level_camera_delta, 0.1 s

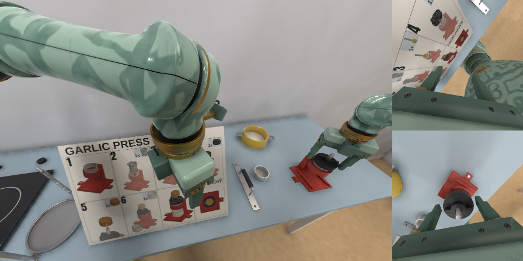R 460 397 289, 0 100 1, 85 1 -53, 80. L -23 260 132, 0 100 0, 52 0 -85, 70. Base. Head 4 41. Camera 510, 0 66 75, 100 0 0

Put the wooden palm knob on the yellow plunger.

R499501501500450500500 L500500500 B500500500
